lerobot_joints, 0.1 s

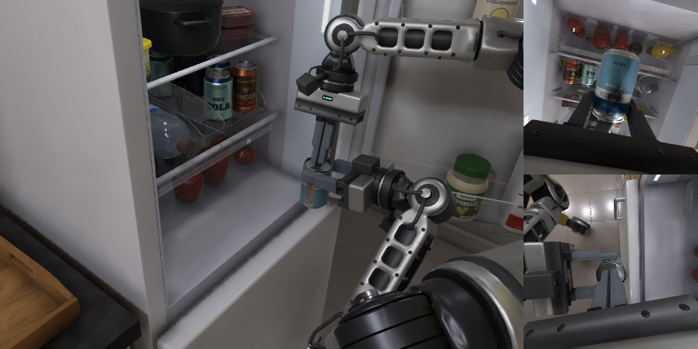R joints 122 -4 -117 58 -35 83 -79, 465 70 91, -14 17 -97, 77 63 0, 2. L joints 27 -9 -51 115 -64 -101 43, 463 70 60, 86 47 -17, -48 88 0, 49. Torso joints 400. Camera -142 452 521, 76 -34 -56, -38 -92 5
{"right_j1.pos": 122.0, "right_j2.pos": -3.8, "right_j3.pos": -117.3, "right_j4.pos": 57.8, "right_j5.pos": -34.9, "right_j6.pos": 83.0, "right_j7.pos": -78.6, "right_grip.pos": 2, "left_j1.pos": 26.7, "left_j2.pos": -8.9, "left_j3.pos": -50.6, "left_j4.pos": 115.5, "left_j5.pos": -64.3, "left_j6.pos": -100.7, "left_j7.pos": 43.5, "left_grip.pos": 45, "t1.pos": 399.7}

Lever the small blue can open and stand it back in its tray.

{"right_j1.pos": 122.7, "right_j2.pos": -4.7, "right_j3.pos": -118.6, "right_j4.pos": 56.6, "right_j5.pos": -36.6, "right_j6.pos": 84.2, "right_j7.pos": -78.8, "right_grip.pos": 0, "left_j1.pos": 26.7, "left_j2.pos": -8.9, "left_j3.pos": -50.7, "left_j4.pos": 115.5, "left_j5.pos": -64.4, "left_j6.pos": -100.7, "left_j7.pos": 43.5, "left_grip.pos": 41, "t1.pos": 399.7}
